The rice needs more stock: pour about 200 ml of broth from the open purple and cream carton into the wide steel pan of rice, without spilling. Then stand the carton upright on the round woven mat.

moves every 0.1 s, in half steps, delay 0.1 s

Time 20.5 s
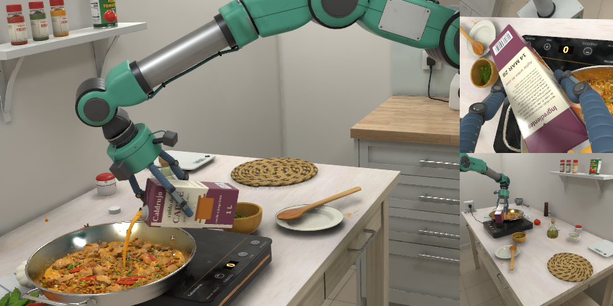C516 R466628593547586523543500410083e552522588

hold
R503496499499500497500
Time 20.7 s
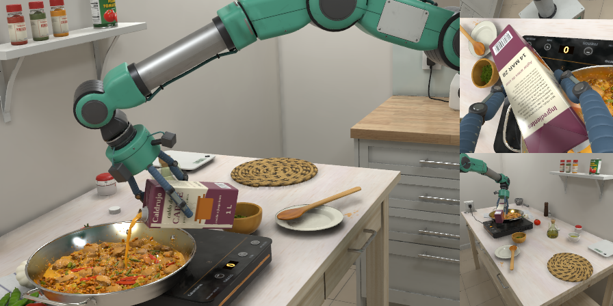C516 R466628593548585523543500410083e551523588

hold
R500498500502500496500
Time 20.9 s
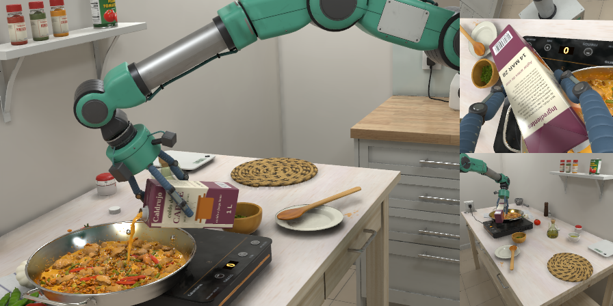C516 R466628593548585523544500410083e551523588

R500496500502500496500
hold
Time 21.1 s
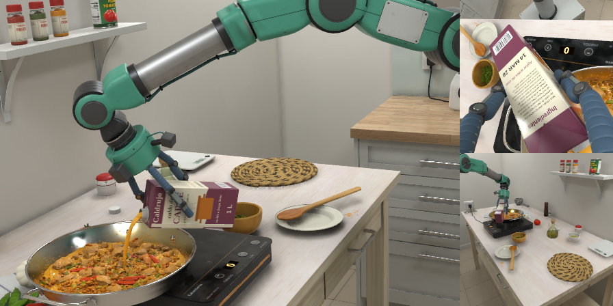C516 R466628593548584523543500410083e551524588

R500496500502500496500
hold
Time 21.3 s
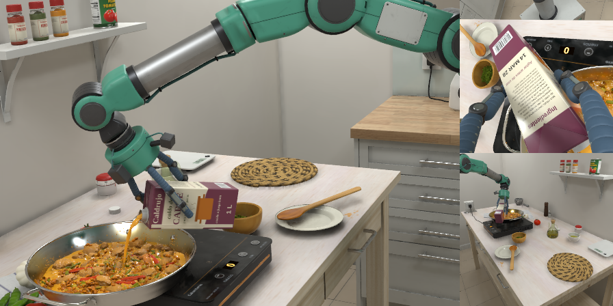C516 R466628593549584524543500410083e550524588

hold
R500496500499500497500
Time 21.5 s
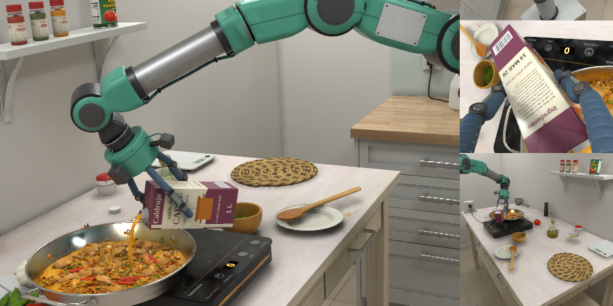C516 R466628593550583524544500410083e550525587

R500494500500500496500
R500496500
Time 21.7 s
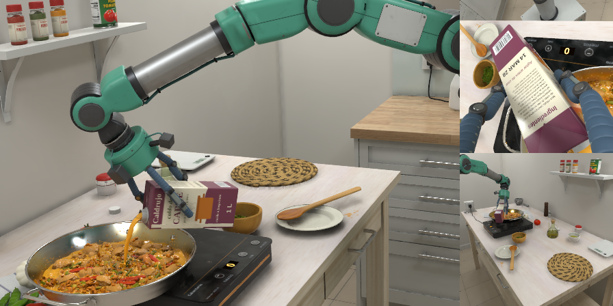C516 R466628593550583524544500410083e550525587

hold
R501496498501500498500
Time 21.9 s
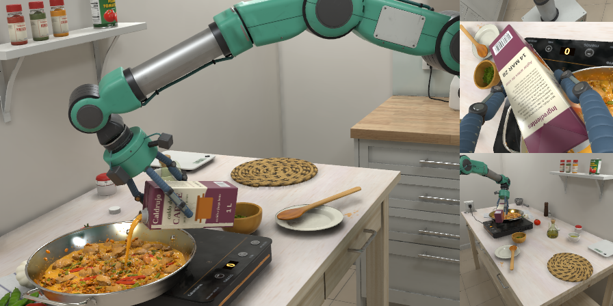C516 R466628593551583524544500410083e549526587

R500498500502500496500
R500498500
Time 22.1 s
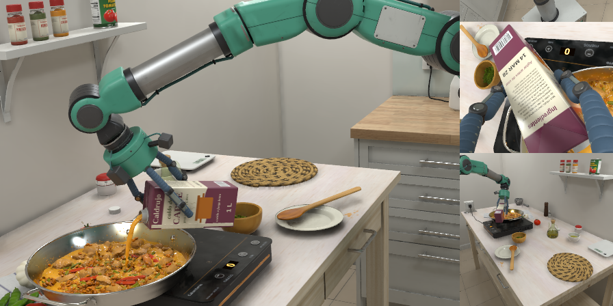C516 R466628593551583525543500410083e549526587

R500496500502500496500
hold
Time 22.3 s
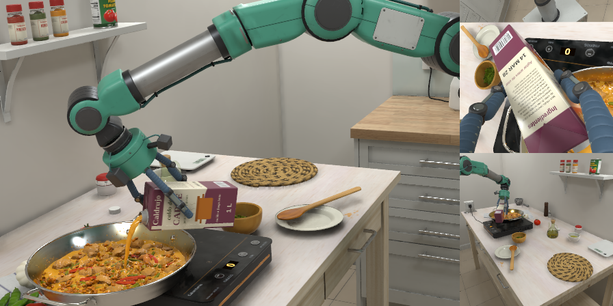C516 R466628593552582525543500410083e548527587

hold
R502496501500500496500
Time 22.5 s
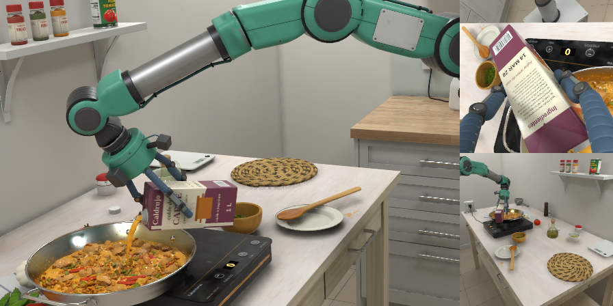C516 R466628593552581526544500410083e548528587

hold
R500498500500500500500
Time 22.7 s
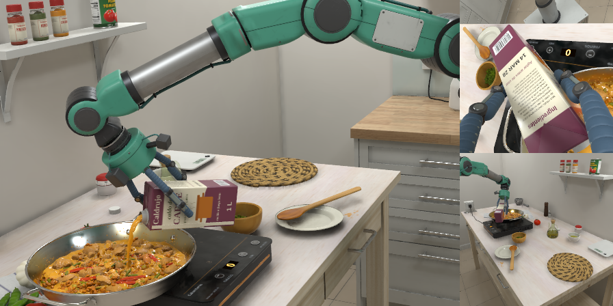C516 R466628593553581525544500410083e548528587

R502496501498500504500
R503494499495500509500
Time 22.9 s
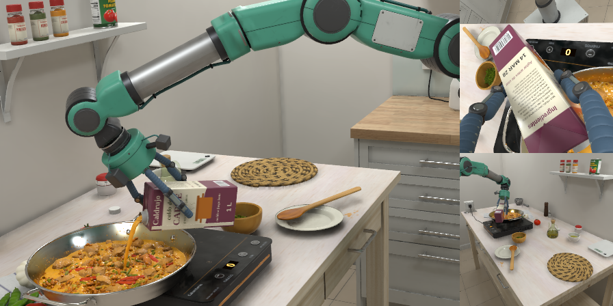C516 R466628593552581525544500410083e548529587

R502492501493500512500
R503488499491500520500
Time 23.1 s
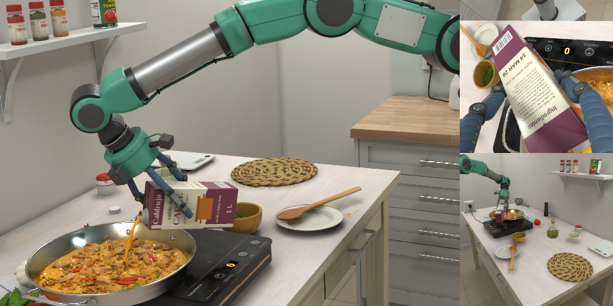C516 R466628593550583524544500410083e550525588

R500486500488500525500
R500482500485500528500
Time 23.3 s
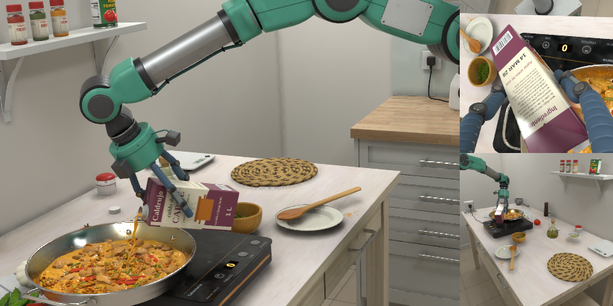C516 R466628593541589520544500410083e554519589

R498478499483500532500
R496474498484500532500
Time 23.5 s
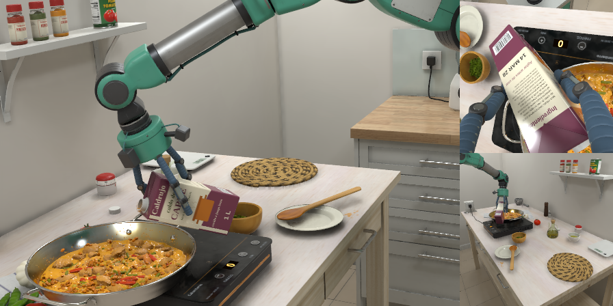C516 R466626593530594515544500410083e560510591

R495468497484500532500
R491462495484500532500
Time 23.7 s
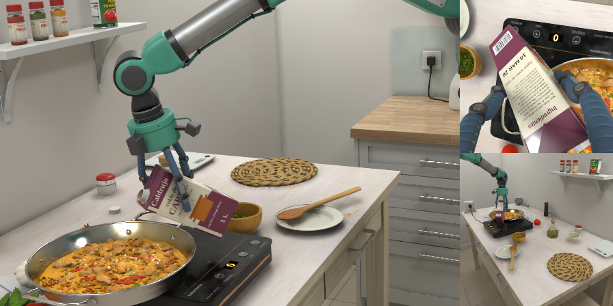C516 R465624592517598509544500410083e568501593

R491454495484500530500
R489440494484500530500
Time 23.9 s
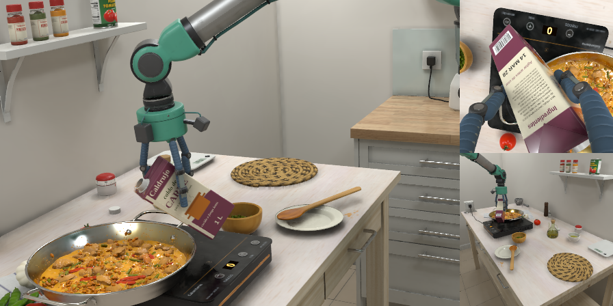C516 R464620592504600502543500410083e575494595

R487434495485500531500
R488446493486500529500
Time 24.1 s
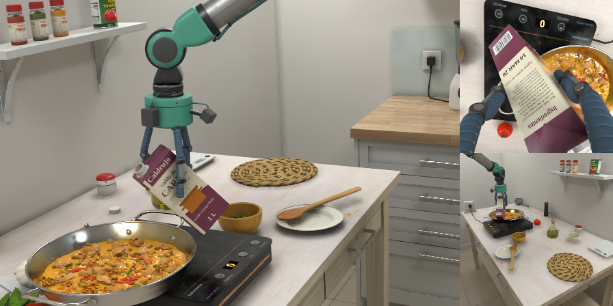C516 R463614591491600496543500410083e583487597

R488466493487498523500
R489486496491498516500
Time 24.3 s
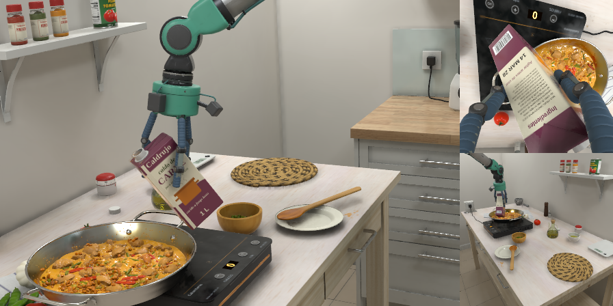C516 R462609590480598491543500410083e590482599

R492492498494500511500
R496494498496500507500
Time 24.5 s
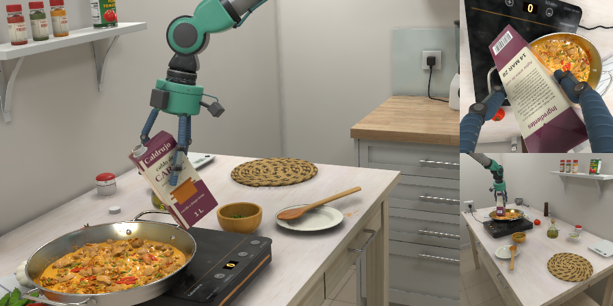C516 R461609590476596488544500410083e593480600

R496494498497500505500
hold
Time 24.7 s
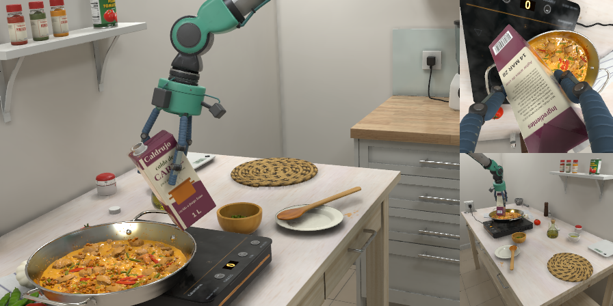C516 R460608590472595486544500410083e594480600

hold
hold
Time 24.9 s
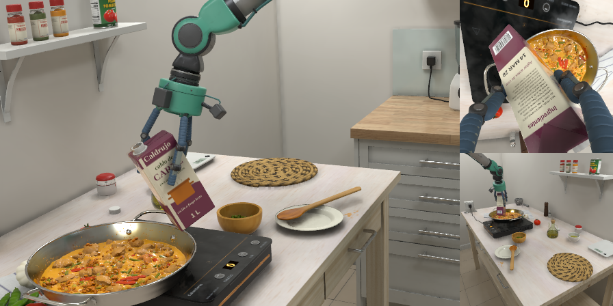C516 R460608590471595486543500410083e595479600

hold
hold
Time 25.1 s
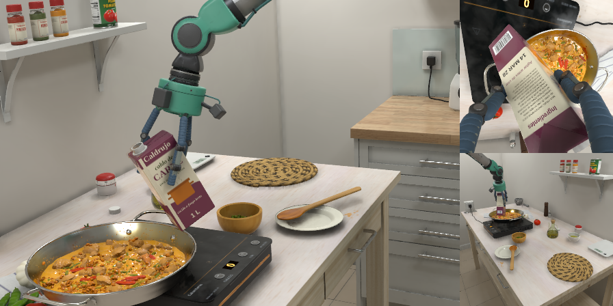C516 R460608590471595486544500410083e595479600

hold
R502496501500500500500
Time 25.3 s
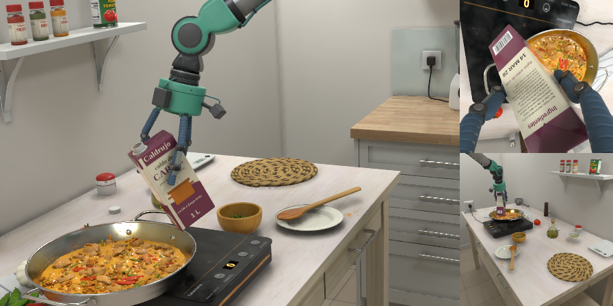C516 R460608590471595486544500410083e595479600

hold
hold
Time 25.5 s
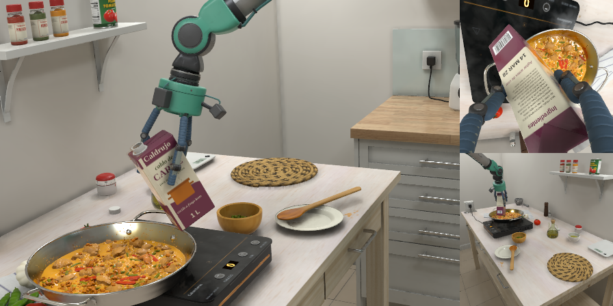C516 R460608590471595486544500410083e595479600

R503496506
R509496516499502502500
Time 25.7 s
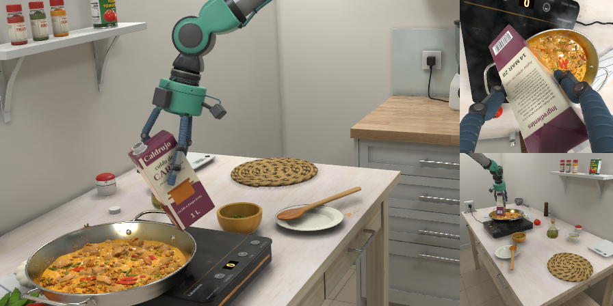C516 R460608590471595486544500410083e595479600

R517496535497506505500
R526496556498510508500
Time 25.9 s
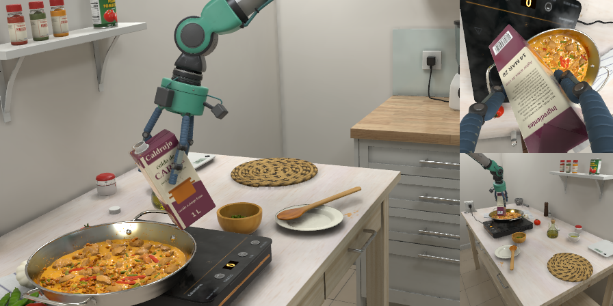C516 R460608591470594486543500410083e596479601

R535496577499512511500
R543496592498514512500
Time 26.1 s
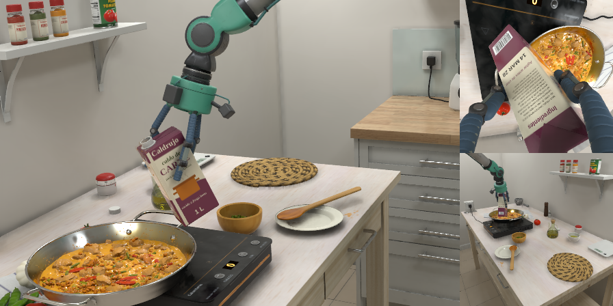C516 R464608599465593486539501408083e600477603

R548494600497516514500
R547496601497518514500e552478531
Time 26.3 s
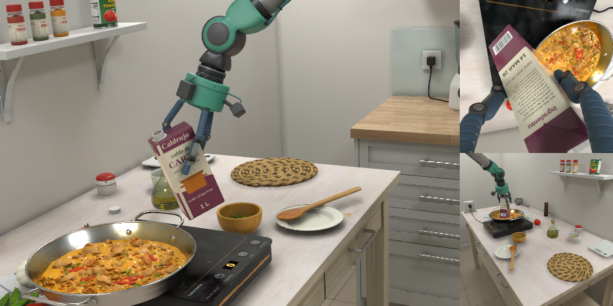C516 R468608610458590487534502406083e605475606

R547496601498518512500e548482529
R546496603498518512500e545486527
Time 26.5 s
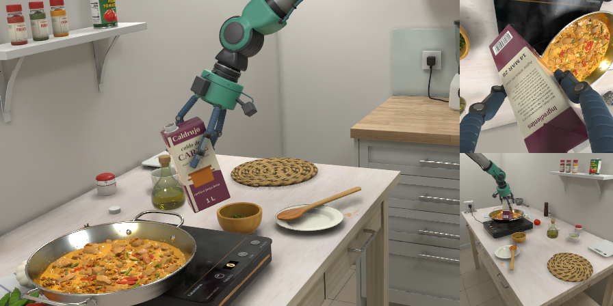C516 R473608621452587489527502404083e611472609

R549498602498516512500
R546496603498516512500
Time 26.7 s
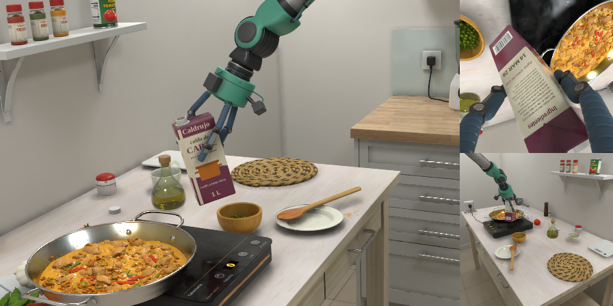C516 R478608632447584491521502402083e616471612

R545498605499518511500
R545500605499518511500
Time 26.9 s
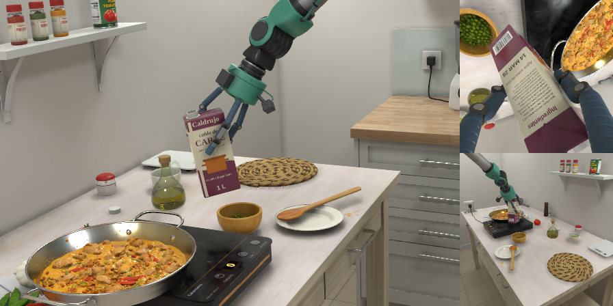C516 R481608641443582492516502401083e621471615

R543500604500516509500
R543498604500516509500
